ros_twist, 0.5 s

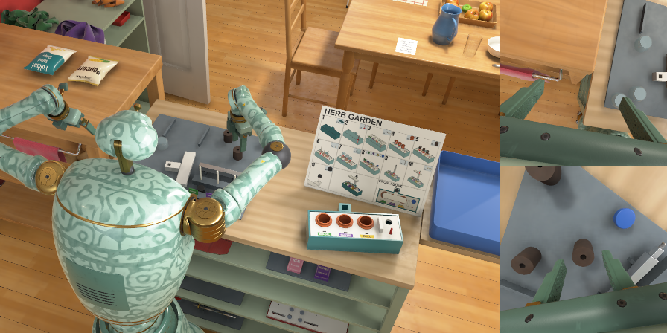R 616 -163 80, -2 1 -100, -70 -71 1, 54. L 361 332 226, 44 0 -90, 0 -100 0, 110. Base. Camera -709 -620 1391, 67 21 -72, 31 -95 2

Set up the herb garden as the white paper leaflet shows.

right_twist: {linear: {x: 0.007, y: 0.012, z: -0.012}, angular: {x: -0.01, y: -0.01, z: 0.00}}
right_gripper: {position: 0.054}
left_twist: {linear: {x: 0.000, y: 0.000, z: 0.000}, angular: {x: 0.00, y: 0.00, z: 0.00}}
left_gripper: {position: 0.110}
cmd_vel: {linear: {x: 0.000, y: 0.000}, angular: {z: 0.000}}
